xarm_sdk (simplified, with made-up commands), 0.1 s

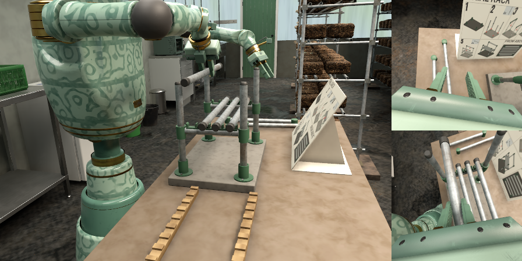R 377 109 337, 2 54 -84, 100 -4 0, 21. L 560 537 264, 56 -15 -81, -26 -97 0, 44. Base. Camera 662 -987 483, -28 91 -30, 96 28 -4
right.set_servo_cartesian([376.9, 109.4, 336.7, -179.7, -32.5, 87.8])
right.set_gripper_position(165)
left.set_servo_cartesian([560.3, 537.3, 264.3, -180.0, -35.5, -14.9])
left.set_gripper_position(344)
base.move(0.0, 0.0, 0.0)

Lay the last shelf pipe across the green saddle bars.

right.set_servo_cartesian([369.3, 126.7, 291.2, -179.9, -32.9, 89.7])
right.set_gripper_position(3)
left.set_servo_cartesian([560.3, 536.8, 265.2, -180.0, -35.6, -14.9])
